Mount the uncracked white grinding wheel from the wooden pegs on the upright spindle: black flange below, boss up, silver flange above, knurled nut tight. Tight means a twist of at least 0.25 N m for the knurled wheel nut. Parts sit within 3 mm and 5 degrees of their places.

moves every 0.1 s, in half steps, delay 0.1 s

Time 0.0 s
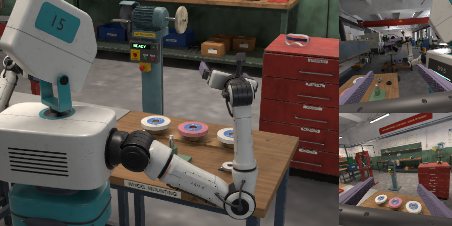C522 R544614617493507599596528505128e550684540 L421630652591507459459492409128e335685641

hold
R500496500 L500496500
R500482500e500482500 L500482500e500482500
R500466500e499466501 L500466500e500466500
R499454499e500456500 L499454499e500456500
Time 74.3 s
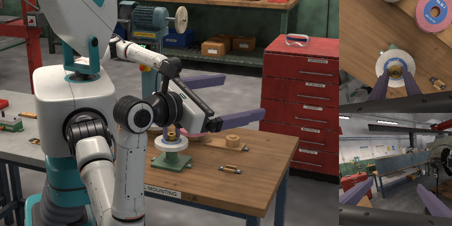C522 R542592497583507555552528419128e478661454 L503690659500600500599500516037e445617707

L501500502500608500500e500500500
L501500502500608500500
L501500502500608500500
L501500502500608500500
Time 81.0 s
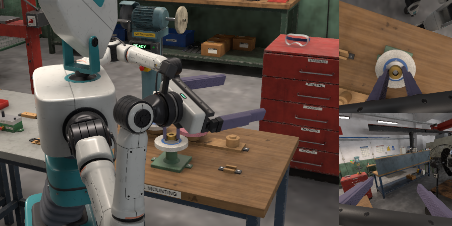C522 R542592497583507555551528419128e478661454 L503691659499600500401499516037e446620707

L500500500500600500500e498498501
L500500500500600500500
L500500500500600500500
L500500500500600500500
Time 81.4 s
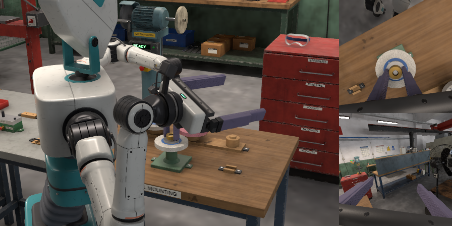C522 R542592497583507555551528419128e478661454 L503691659500600500440499580037e446621707

L500500500500586500500e498500501
L500500500500560500500
L500500500500544500500
L500500500500538500500
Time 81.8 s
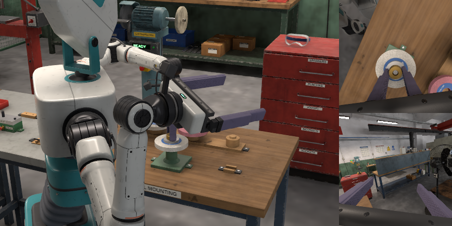C522 R542592497583507555552528419128e478661454 L503691659500600500486500599037e445621707

L500500500500538500500
L500500500500538500500
L498500501500530500500
L498500501500518500500
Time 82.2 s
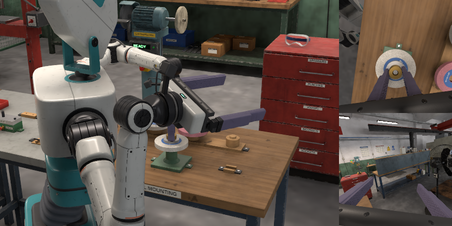C522 R542592497583507555551528419128e478661454 L503691659500600500509500600036e445622707

hold
hold
L500500500500504500512
hold
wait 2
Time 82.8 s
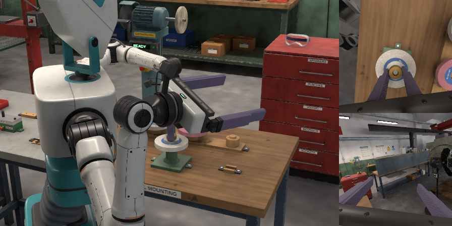C522 R542592497583507555551528419128e478661454 L503691659500600500511500599045e445622707

L500496500500502500503
L500480500
L502460499500502500505
L504440495502500492500e495474499
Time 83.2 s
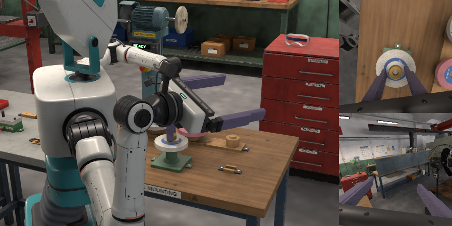C522 R542592497583507555551528419128e478661454 L503688659500600500513500599057e445620707

L510430485506500483506e494464497
L519438461508500477500
L526454437507500475506
L531466425507500475500
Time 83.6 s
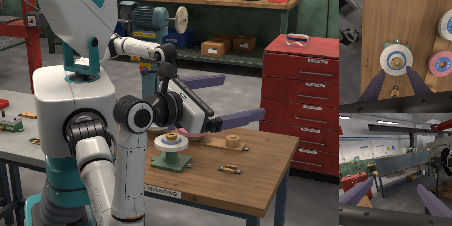C522 R542591497583507555551528419128e478661453 L506674653514599505512494599069e448613705

L532470422507500475504
L530474423507500475500
L528474429506500478503
L521480444504502484500
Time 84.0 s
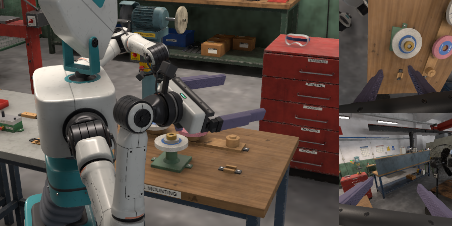C522 R542592497583507555551528419128e478661453 L513668636532594510510486598076e461607696

L515486462502502487500e525478475
L507494480
L501498495
hold
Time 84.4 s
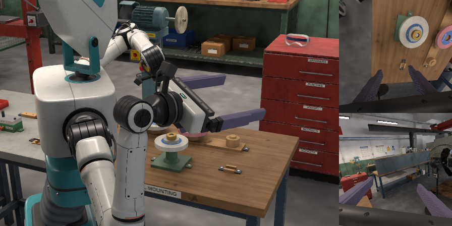C522 R542592497583507555551528419128e478661454 L515665629539591512510483598075e465604692

hold
hold
hold
hold
